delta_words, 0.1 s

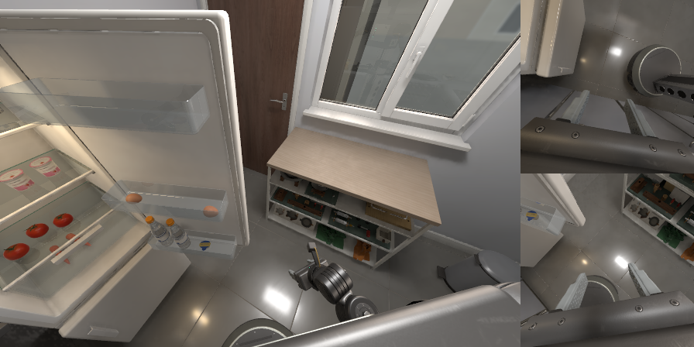R 154 713 222, -20 87 44, 90 -2 43, 73. L -639 726 -25, 20 97 14, 90 -13 -43, 63. Base. Camera 974, 0 70 72, 100 0 0

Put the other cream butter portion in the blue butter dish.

R right 0 L right 45 down 9 away 53 tipaway 3 ccw 3 B500500500
